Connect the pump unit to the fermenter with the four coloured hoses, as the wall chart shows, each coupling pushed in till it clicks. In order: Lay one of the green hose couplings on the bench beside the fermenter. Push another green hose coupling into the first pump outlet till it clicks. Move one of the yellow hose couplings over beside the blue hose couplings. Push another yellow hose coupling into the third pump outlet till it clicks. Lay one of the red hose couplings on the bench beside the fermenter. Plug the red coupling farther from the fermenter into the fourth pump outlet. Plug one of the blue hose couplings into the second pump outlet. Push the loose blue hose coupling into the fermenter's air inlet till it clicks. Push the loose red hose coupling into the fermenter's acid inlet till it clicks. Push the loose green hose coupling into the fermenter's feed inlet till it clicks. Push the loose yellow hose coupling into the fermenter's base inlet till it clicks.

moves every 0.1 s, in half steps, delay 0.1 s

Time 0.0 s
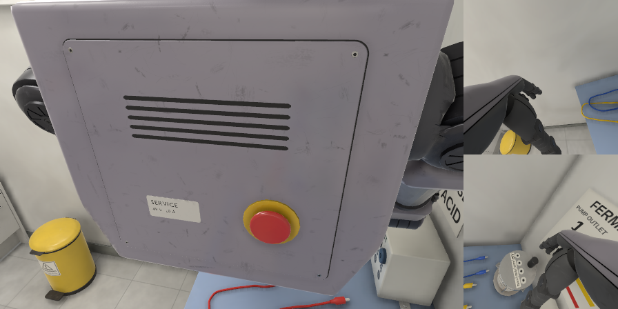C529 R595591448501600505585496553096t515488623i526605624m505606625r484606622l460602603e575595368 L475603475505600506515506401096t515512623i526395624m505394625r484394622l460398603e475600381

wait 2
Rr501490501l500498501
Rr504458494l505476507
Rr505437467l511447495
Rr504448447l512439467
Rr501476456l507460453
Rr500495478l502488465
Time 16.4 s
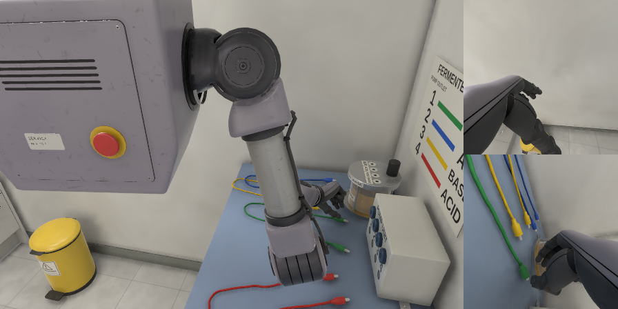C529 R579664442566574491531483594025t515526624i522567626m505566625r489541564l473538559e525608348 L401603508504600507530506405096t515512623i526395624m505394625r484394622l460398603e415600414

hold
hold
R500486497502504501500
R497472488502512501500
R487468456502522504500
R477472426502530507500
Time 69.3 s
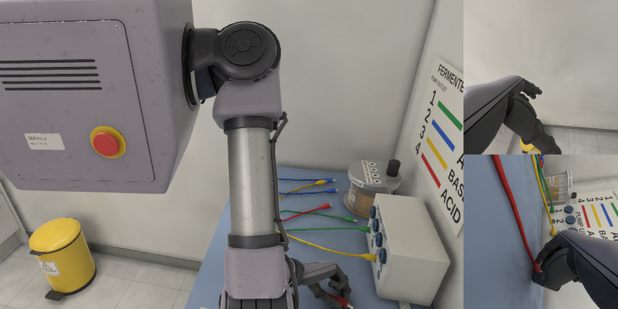C529 R560671369562565456568482571011t515533624i522561625m505558625r489540566l473538559e504593310 L401603508504600507530506405096t515512623i526395624m505394625r484394622l460398603e415600414

R500490500t502515495l500500497
R500478500i499490497m500493497r500500497
R500466500r500500497l500500498
R500460500t502514495l500500498
R500462500t502515495i499489496m500495498r500500497l500500498
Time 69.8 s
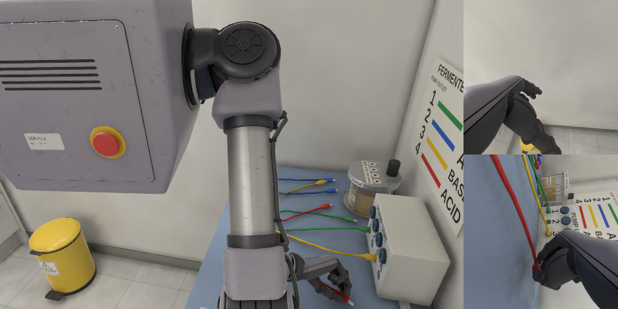C529 R560666369562565456568482571008t515536624i522561626m505556624r489540561l473538556e504591308 L401603508504600507530506405096t515512623i526395624m505394625r484394622l460398603e415600414

R500476500
Rt502517494i499488496m500494497r500501497l500501498
Rt503519493i499487495m500493497l500501498
Rr500501498l500501498
Rt503520493r500501498l500501498
R502494501498498499500
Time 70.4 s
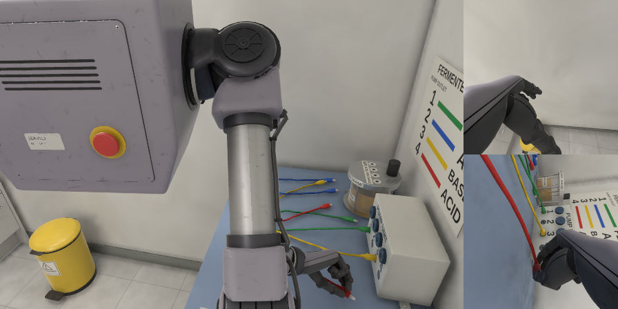C529 R560662369562565456568482571007t515536624i522560626m505556624r488541557l473539552e504589306 L401603508504600507530506405096t515512623i526395624m505394625r484394622l460398603e415600414

R502484501494494501500
R506474509488486503500
R511468518478476506500
R518470530471470509500
R523480536470468508500
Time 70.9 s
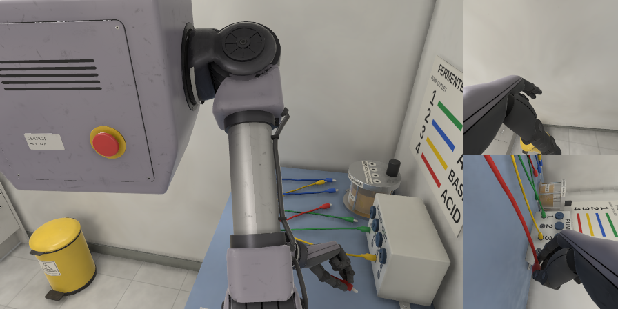C529 R561656371566562457561491579007t515536624i522561626m505556625r488542556l472540551e506586303 L401603508504600507530505405096t515512623i526395624m505394625r484394622l460398603e415600414

R525492543470466508500
R524500545470466508500
R518508543470468508500
R509518539472470507500
R508520526478478506500
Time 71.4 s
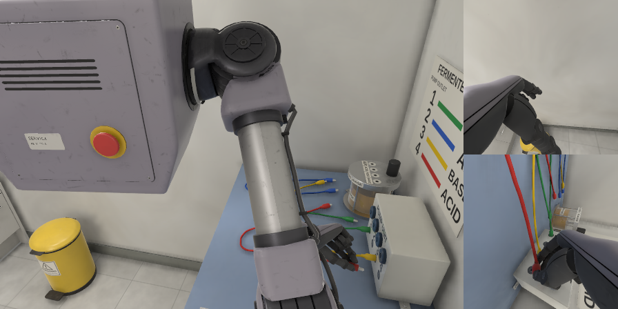C529 R567654382574555461534520592007t515536624i522561626m505556625r488542556l472540551e516588306 L401603508504600507530506405096t515512623i526395624m505394625r484394622l460398603e415600414

R515516511488488503500
R516508499496496502500
hold
hold
hold
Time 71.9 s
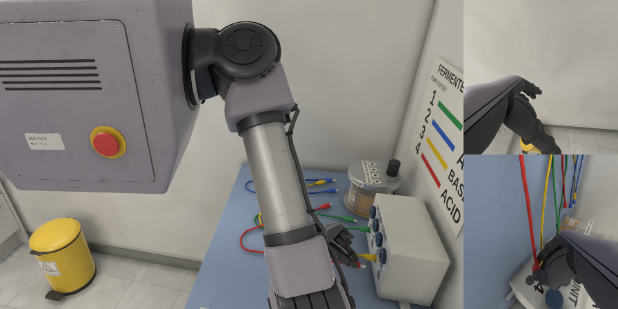C529 R570658385576553463523531592007t515536624i522561626m505556625r488542556l472540551e520589309 L401603508504600507530505405096t515512623i526395624m505394625r484394622l460398603e415600414

hold
hold
hold
R506508495500496497500
R514516488499492494500
R521520485498494496500
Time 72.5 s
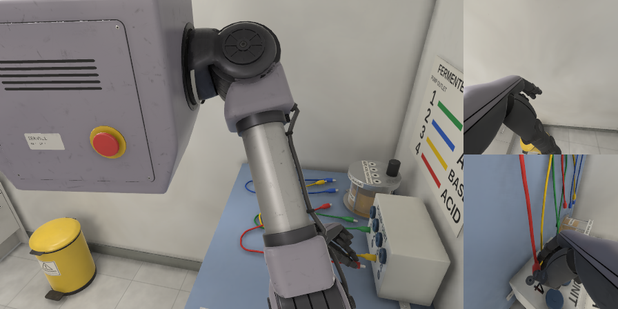C529 R571658385577553464522530593007t515536624i522561626m505556625r488542556l472540551e521589309 L401603508504600507530506405096t515512623i526395624m505394625r484394622l460398603e415600414

R523518489
R522512494
R519504494i499486494m500494497r500501500l500501500
R516500495
R512500497
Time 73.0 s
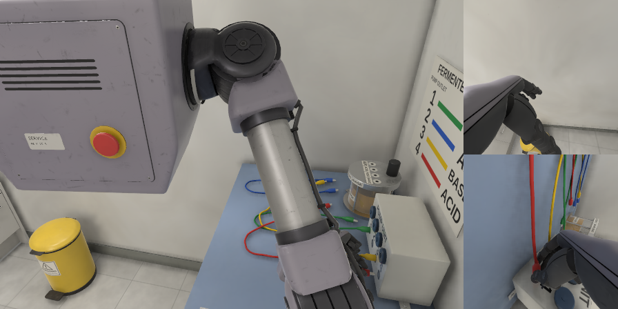C529 R576662382579551466520531593007t515536624i522561626m505556625r488542556l472540551e526587309 L401603508504600507530506405096t515512623i526395624m505394625r484394622l460398603e415600414

R511500498
R511500498
R511498495
R511498495
R511500495
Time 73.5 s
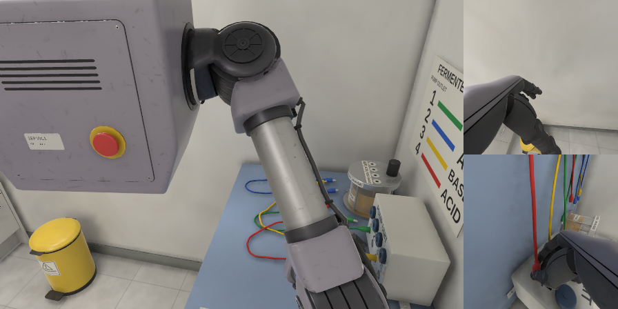C529 R579662382579551466520531593007t515537624i522561625m505556624r488543556l472540551e530585308 L400603508504600507530506405096t515512623i526395624m505394625r484394622l460398603e415600414

hold
hold
R512502494t503522491i499484494m500493497
R516502492t503525489i499482493m500492496
R518502489m500491496
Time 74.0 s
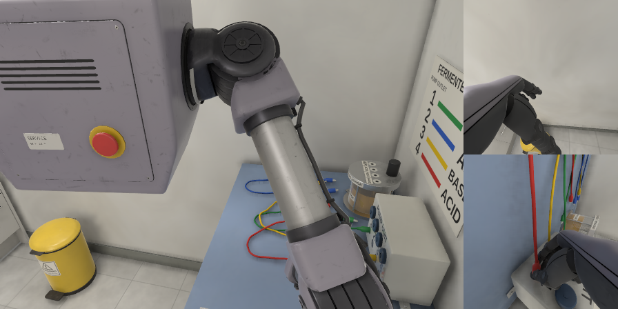C529 R580662382579551466520530593007t515537624i522561625m505556624r488543556l472540551e531585308 L400603508503600507530506405096t515512623i526395624m505394625r484394622l460398603e415600414

R514500488
R513500489498500499500
hold
R513502492
hold
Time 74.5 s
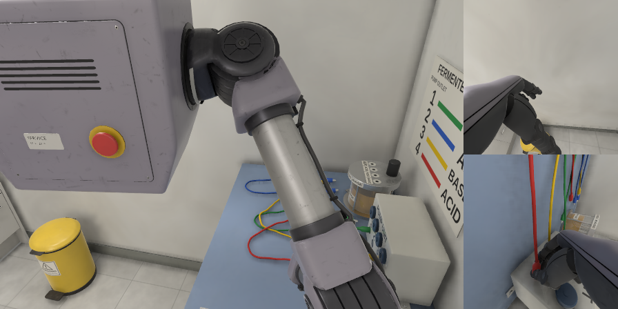C529 R581662382579552467520530593006t515538624i522561625m505557625r488543556l472540551e532584308 L400603508503600507530506405096t515512623i526395624m505394625r484394622l460398603e415600414

R511502491
hold
Rt503525489i498480492m500490495
R505500496t503526488m500489495
R500500500t502520492i499484495m500492497
R499500502500500497500t501507498i500495499m500497499
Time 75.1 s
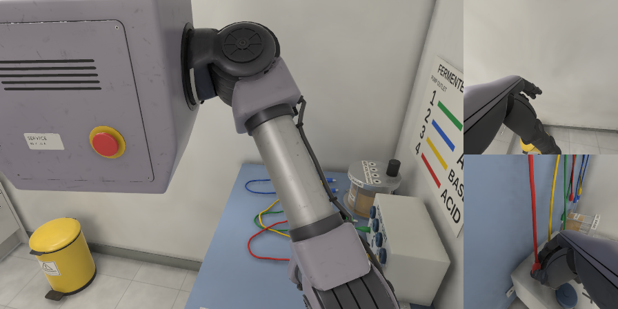C529 R580662382579551466520531593006t515538624i522561625m505557625r488543556l472540551e532584308 L401603508504600507530506405096t515512623i526395624m505394625r484394622l460398603e415600414

R500502500498500496500t500499500i500500499m500500499
R498502499498498493500i500500499m500501500
R496502499499498492500t500499500i500501500m500502500
R490506500498498489500m500502500
R482510501496496485500t501497500i500502500m500504500
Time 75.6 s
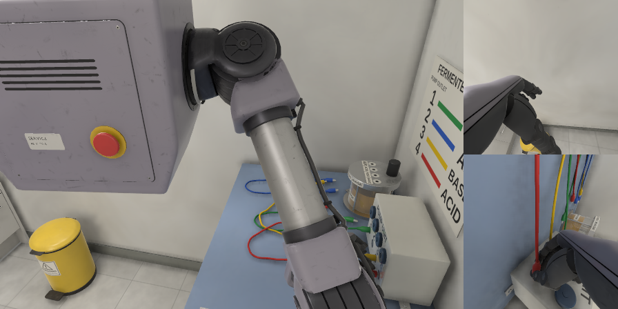C529 R580662381582546466521531593010t515535624i522564626m505558625r488543556l472540551e529586309 L401603508504600507530506405096t515512623i526395624m505394625r484394622l460398603e415600414

R477512501496496482500t501496500i500503500m500504500
R479512502496498485500t500501500i500497499m500499500r500497510l501497509
R486508502497498490500t500504501i499494500m500496501
R494504501499498494500t500504500m500496500
R498502499500498497500t500504500i500495500m500495500r500500503l500500502
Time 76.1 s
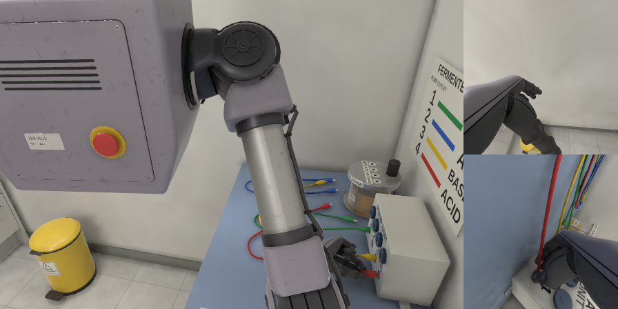C529 R575664382588534468522531592009t515535625i522561626m505559626r489540564l473537559e520592311 L401603508504600507530506405096t515512623i526395624m505394625r484394622l460398603e415600414

R500502497498498496500t500505500i499494500m500500499
Ri499494500
R501500498500500497500t500499500i499494500
R502500501501500496500t500505498i500496498m500497499
R502500501499498494500t502516494i499491496m500491497r500500498l500500498
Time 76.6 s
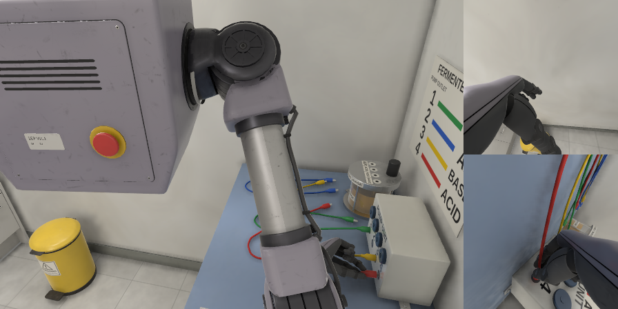C529 R575664382590531468522531593003t515538625i521555626m505558625r489540566l473538560e519592312 L401603508504600507530506405096t515512623i526395624m505394625r484394622l460398603e415600414

R504496501t503526489i499488494m500488495r500500497
R508492499m500488495l500500497
R515494493r500500497
R521498488t504526488i499488495m500486494r500500497l500500498
R526500484t504528486i499486494m500484493l500500498
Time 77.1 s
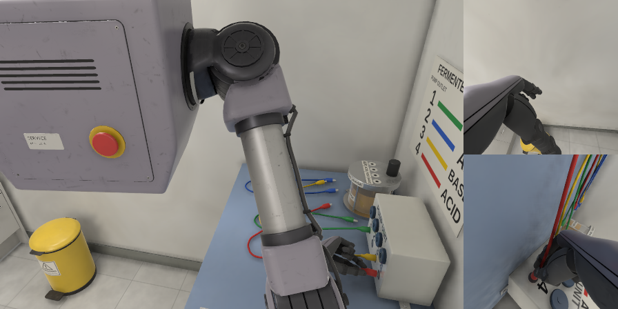C529 R576663383591530470521531593000t514541624i521553625m505558625r489540562l473538556e520592312 L400603508503600507530506405096t515512623i526395624m505394625r484394622l460398603e415600414

R533498482t505529486r500500497l500500498
R538498478l500500498
R540498475m500483492r500501497l500501498
R540498475
R538494478
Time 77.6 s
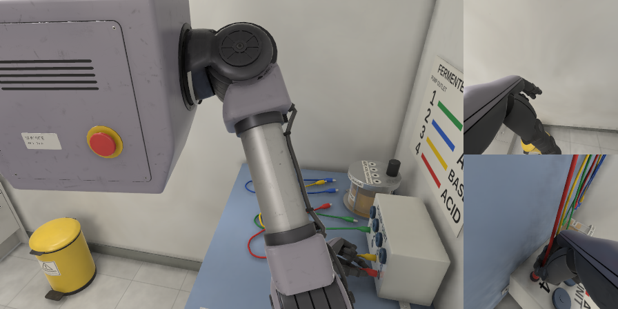C529 R577664382591531471520530593000t515544623i521551624m505561627r488541558l473538553e523590311 L399603508503600507530506405096t515512623i526395624m505394625r484394622l460398603e415600414

Rr500501498l500501498
R538496478
hold
hold
R536498477
hold
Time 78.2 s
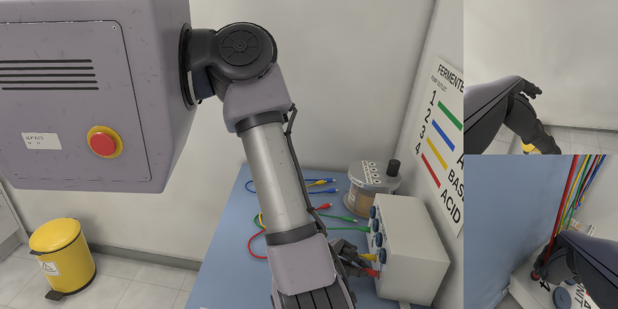C529 R577664381591531471520530593000t514545623i521552625m505562626r488542556l472539551e523590310 L399603508503600507530506405096t515512623i526395624m505394625r484394622l460398603e415600414

R536500474
R534502473
R533504472
R534504470
hold
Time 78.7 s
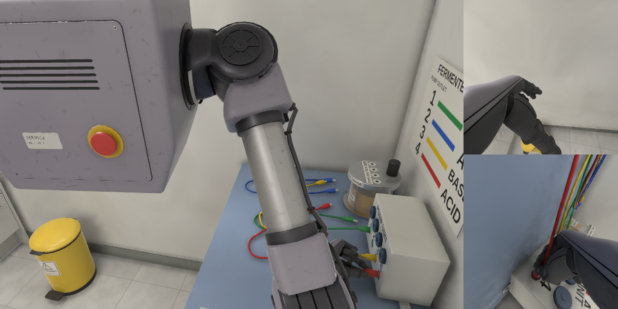C529 R577664381591530471520530593000t514545623i521552625m505563626r488542556l472539551e523589310 L399603508503600507530506405096t515512623i526395624m505394625r484394622l460398603e415600414

hold
Rt505525487r500501500l500501499
hold
R524500480
R517500487
R506500495
R500500500
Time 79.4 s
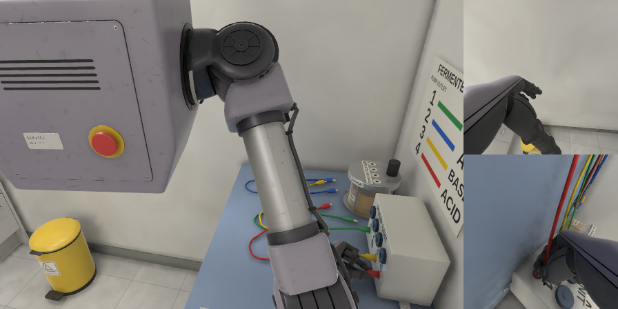C529 R578664380591529471520530593000t513545622i521552624m505564626r488543556l472540550e523590310 L400603508503600507530506405096t515512623i526395624m505394625r484394622l460398603e415600414

R496500505
R495500504
R490500503
hold
hold
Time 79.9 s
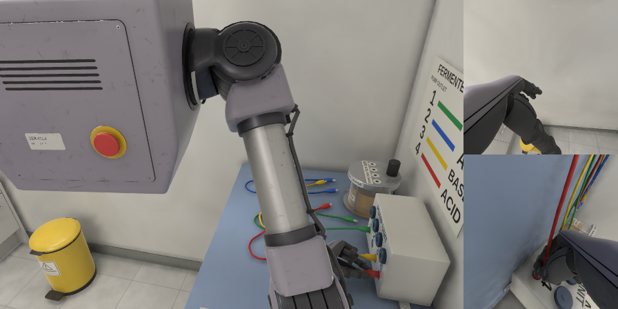C529 R577664381591529469522531593000t513545623i521551624m505563627r488543556l472540550e520591311 L401603508504600507530506405096t515512623i526395624m505394625r484394622l460398603e416600414

hold
Rt505522489i499491496m500481491r500500501l500500501
R490500503t503507496i500501499m500490495r500498504l500499504
R488500503t502489501i501512501m500500498r500498508l500499506
R486498505t502483501i501516501m500504498r500500507l501498507
R484486508t501481502i502516502m500505499r500499506l500498506
R487472515t500489501i501508501m500505500
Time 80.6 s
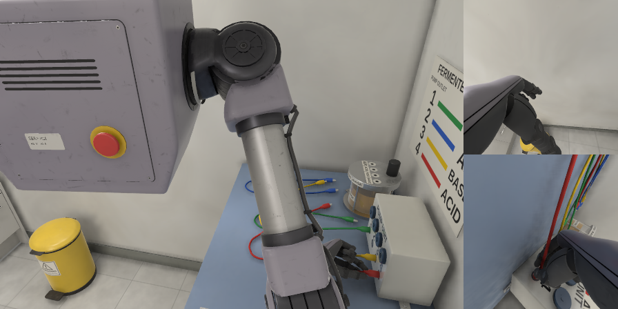C529 R575664381591529469522531593009t515537623i522560625m505562625r489541563l473539556e519592311 L401603508504600507530506405096t515512623i526395624m505394625r484394622l460398603e415600414

R482452534504500505500i500502500m500502500
R479442556510498510500t500501500
R487448582514498515500t500501500
R501464600515498516500
R510476609517496517500
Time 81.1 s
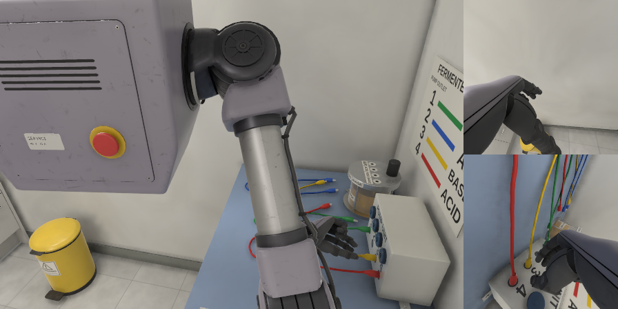C529 R571653393588537472519527595025t515527624i522567625m505567625r489540566l473537560e517593312 L401603508504600507530506405096t515512623i526395624m505394625r484394622l460398603e415600414

R510482609517496517500
R511490607517496517500
R514494609517496517500
R517500609517496517500
R517506606519496519500
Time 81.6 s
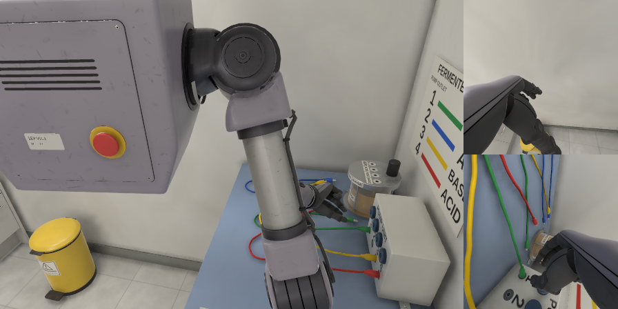C529 R574649423581555482513514598025t515527624i522567625m505567625r489540566l473537560e522603331 L401603508504600507530506405096t515512623i526395624m505394625r484394622l460398603e415600414

R517508609519496519500
R517506606517496517500
R517506606517496517500
R518508607519496519500
R517508606519496519500
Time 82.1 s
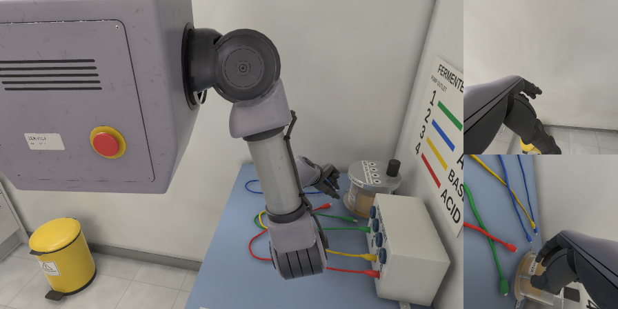C529 R578652453571570494508500600025t515527624i522567625m505567625r489540566l473537560e526609354 L401603508504600507530506405096t515512623i526395624m505394625r484394622l460398603e415600414

R517512602517496517500
R519524586514496515500
R519536566512496514500
R514536535509498509500
R509530509505500504500
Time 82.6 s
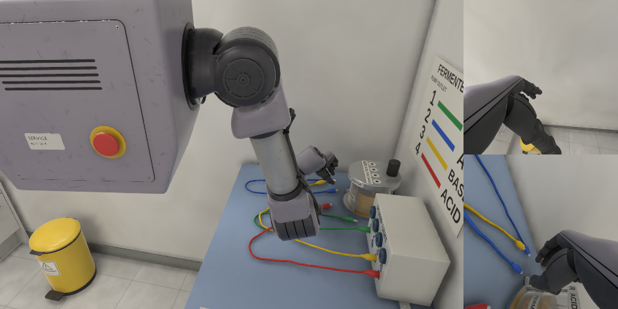C529 R582657479560580507506487599025t515527624i522567625m505567625r489540566l473537560e529608376 L401603508504600507530506405096t515512623i526395624m505394625r484394622l460398603e415600414

R504518498
R501508498
hold
hold
hold
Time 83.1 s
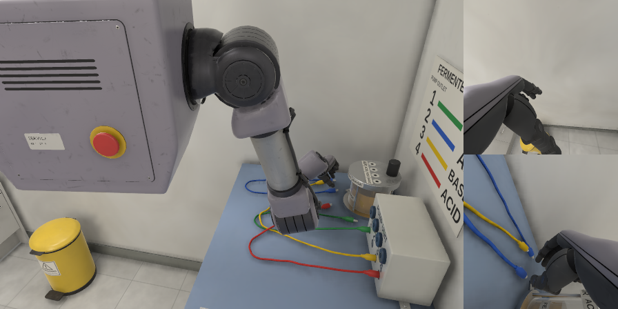C529 R584662480559581508506485599025t515527624i522567625m505567625r489540566l473537560e529608379 L401603508504600507530506405096t515512623i526395624m505394625r484394622l460398603e415600414

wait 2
R502510497500500493500
R502522497502498487500
R498534496502498484500
R496536499502500487500
R497532500503500490500
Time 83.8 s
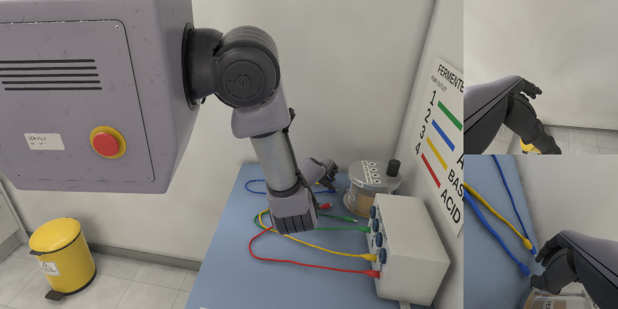C529 R584665480565575509505484599025t515527624i522567625m505567625r489540566l473537560e528608379 L401603508504600507530506405096t515512623i526395624m505394625r484394622l460398603e415600414

R499526502501498491500
R500516500
R500508500501500496500t500502500i500499500m500499500
R500504500501500496500t500505500i500496500m500495500
R498502499501500496500
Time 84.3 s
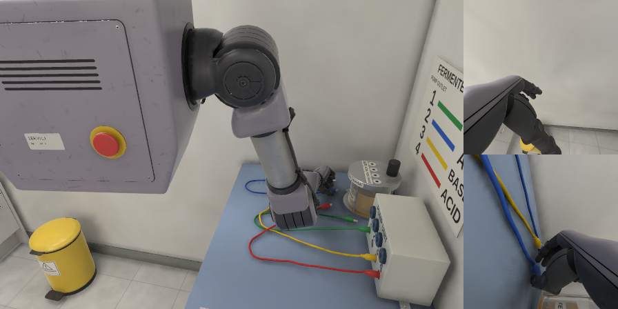C529 R584671480570570510503483598025t515527624i522567625m505567625r489540566l473537560e529607381 L401603508504600507530506405096t515512623i526395624m505394625r484394622l460398603e415600414

R498502499501500496500t500505500i500496500m500495500
Rt500504500i500496500m500495500
R500500500500500497500t500504500i500496500m500495500
R500500500501500496500t501504500i500495500m500495500
R499500502501500496500t500499500i500501500m500495500
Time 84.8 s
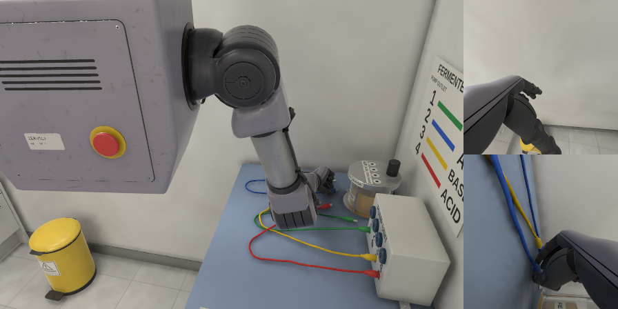C529 R584671480573568510503482598012t515533625i522561625m505559625r489540566l473537560e529607382 L401603508504600507530506405096t515512623i526395624m505394625r484394622l460398603e415600414

R500500500501500496500t501505498i500498499m500498499
R500502500501500496500t501514496i500494498m500496497r500500498l500500498
R498500499t502521493i499490497m500493496r500500497
R500496500500500497500t502518494m500492496l500500497
R500490500t503517494i499489496m500491496r500500497
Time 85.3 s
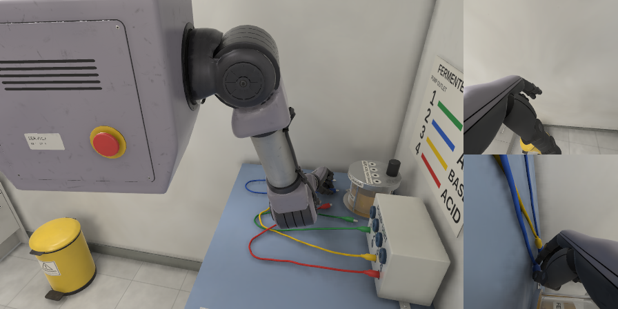C529 R584671480575565511502481598008t514536624i522561626m505558625r489540564l473537558e529607382 L401603508504600507530506405096t515512623i526395624m505394625r484394622l460398603e415600414

R493478502i499488496r500500497l500500498
R485466504t503517494l500500498
R482460504r500500497l500500498
R485460504t502518493l500500498
R490476503t503519493i499487496r500501497l500501498
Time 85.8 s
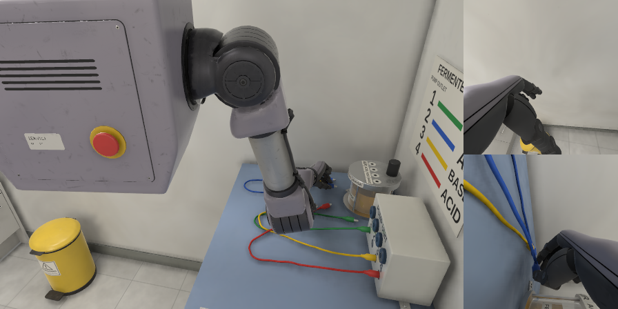C529 R581664480576564511502482598007t515536624i522561626m505556625r489540560l473537555e526609379 L401603508504600507530506405096t515512623i526395624m505394625r484394622l460398603e415600414

Ri499487495l500501498
Rm500492496l500501498
Rr500501499l500501498
hold
R501492496
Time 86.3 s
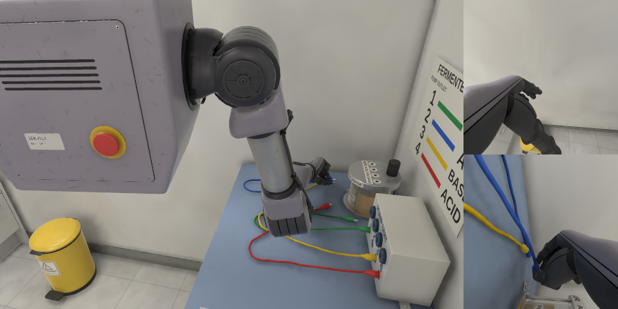C529 R580661481576564511502482598007t515536624i522561625m505556625r488541557l473539552e525609378 L401603508504600507530506405096t515512623i526395624m505394625r484394622l460398603e415600414

R499482487497502500500r500501499l500501499
R499474464490504500500
R495470435484506498500
R493474411480508497500
R493482398478510496500
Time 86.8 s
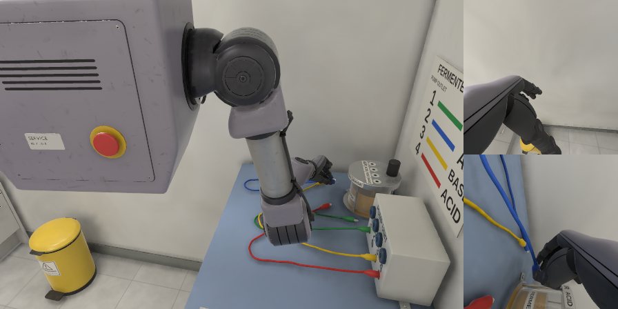C529 R580656473576565505504488599007t515536624i522561625m505556625r488543556l472540551e524610370 L401603508504600507530506405096t515512623i526395624m505394625r484394622l460398603e415600414

R494490396476510495500
R495496398476510495500
R495498395477510498500
R495500395477510498500
R492504395476510495500
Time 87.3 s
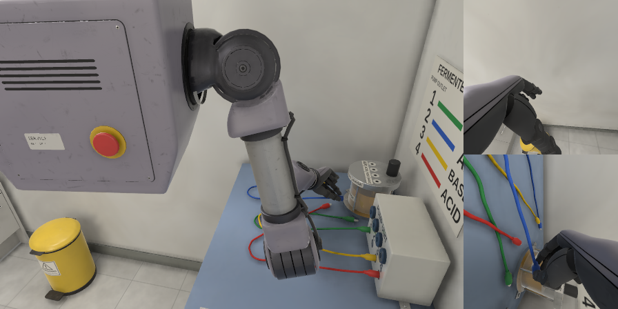C529 R578653445577562486512508599007t515536624i522561625m505556625r488543556l472540551e523609350 L401603508504600507530505405096t515512623i526395624m505394625r484394622l460398603e415600414

R488508397476510495500
R486512403478510496500
R486516413480510497500
R493518435485508497500
R506514465493504500500
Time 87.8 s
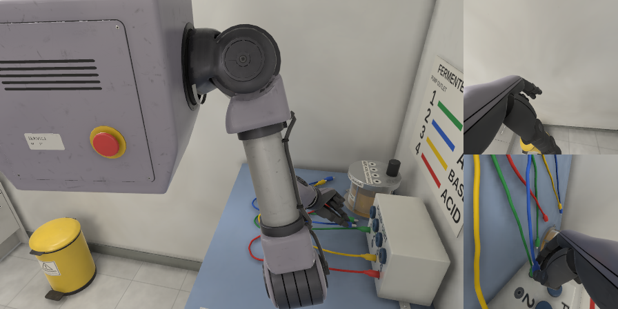C529 R575656417577554467521528594007t515536624i522561625m505556625r488543556l472540551e521605333 L401603508504600507530505405096t515512623i526395624m505394625r484394622l460398603e415600414

R512508484
R510502497498500499500
hold
hold
hold
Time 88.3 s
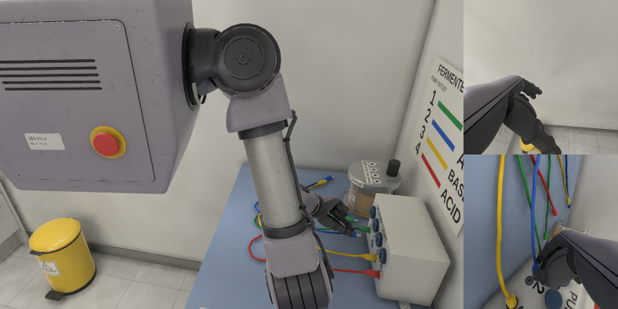C529 R576658412577552464522531592007t515536624i522561625m505556625r488543556l472540551e522603331 L401603508504600507530506405096t515512623i526395624m505394625r484394622l460398603e415600414

hold
hold
R506508495500498503500
R514516488502494504500
R521518485
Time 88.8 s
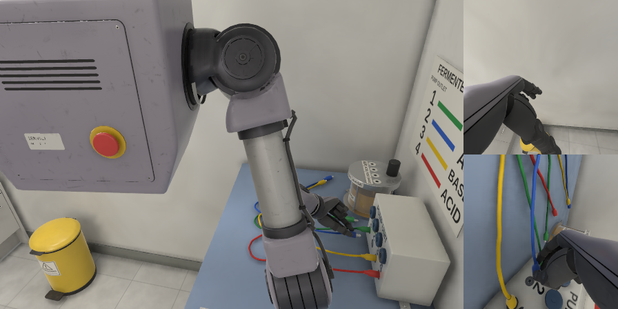C529 R577658412577553464522531593007t515536624i522561625m505556625r488543556l472540551e522603331 L401603508504600507530506405096t515512623i526395624m505394625r484394622l460398603e415600414

R522516486
R520510493
R521504495
R518502496
R514500495
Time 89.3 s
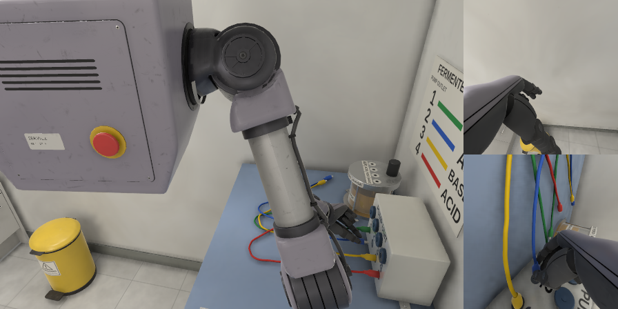C529 R582662409577554466520531593007t515536624i522561625m505556625r488543556l472540551e528600329 L401603508504600507530506405096t515512623i526395624m505394625r484394622l460398603e415600414

R510500497
R510498497
R511498498
R512500497
R511500495t502519493i499486495m500494498
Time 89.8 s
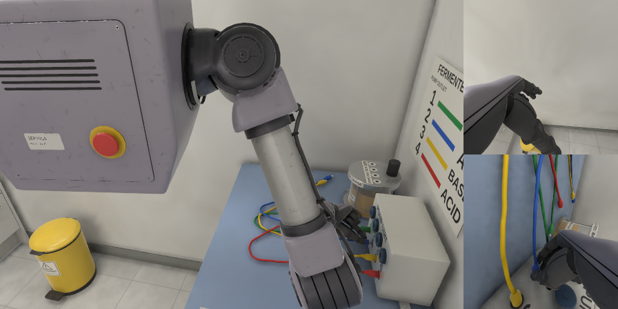C529 R585662408577554466519530593007t515536624i522561625m505556624r488543556l472540551e531599328 L400603508504600507530506405096t515512623i526395624m505394625r484394622l460398603e415600414

hold
hold
hold
R512500494t502523490i499483493m500492496
R519502491t502525489i499482493m500491495
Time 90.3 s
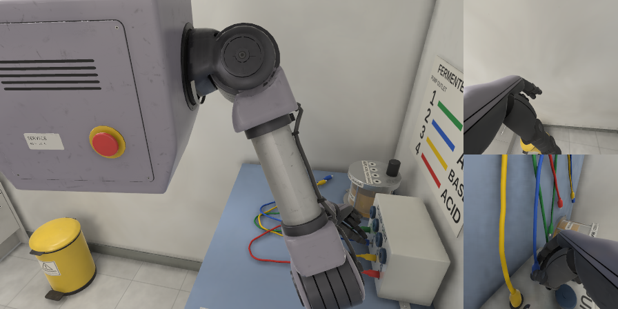C529 R585662408577554467519530593007t515537624i522561625m505556625r488543556l472540551e532599328 L400603508503600507530506405096t515512623i526395624m505394625r484394622l460398603e415600414

R520500490
R517500487m500490495
R513500489
R514502491
hold
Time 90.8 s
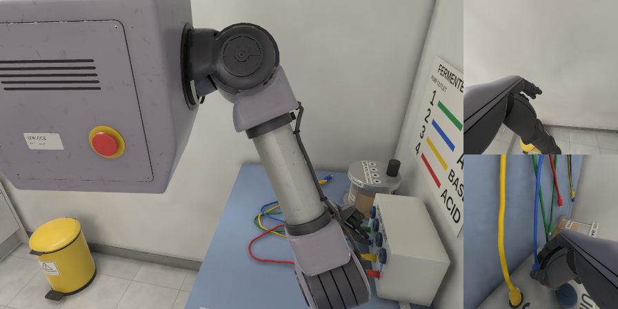C529 R586661408577555467519530594006t515538623i522561626m505556625r488543556l472540551e534598327 L400603508503600507530506405096t515512623i526395624m505394625r484394622l460398603e415600414

hold
R505500496i498480492m500489495
R498500499t501519492i499485494m500491496
R497502500500500497500t500507498i500495499m500497499
R498502499498500496500t501500500i500501500m500500499
